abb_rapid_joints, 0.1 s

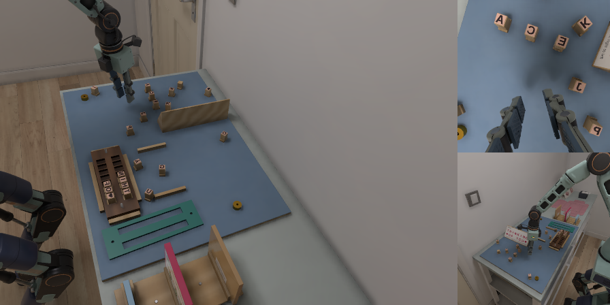R joints -7 28 12 113 -4 33 -14, 486 151 91, 10 9 -99, 57 -82 -1, 31. Torso joints 336. Base. Camera 351 -778 781, 37 59 -72, 90 -42 11
MoveAbsJ [-6.9,27.7,11.6,112.9,-4.2,32.8,-14.5], vmax, fine, tool0;
g_MoveTo 31.0;
Set_torso [335.6];
Set_base [0.0,0.0,0.0];

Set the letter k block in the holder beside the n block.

MoveAbsJ [-13.7,33.0,3.0,102.8,-3.2,38.9,4.7], vmax, fine, tool0;
Set_base [0.0,-0.1,0.0];
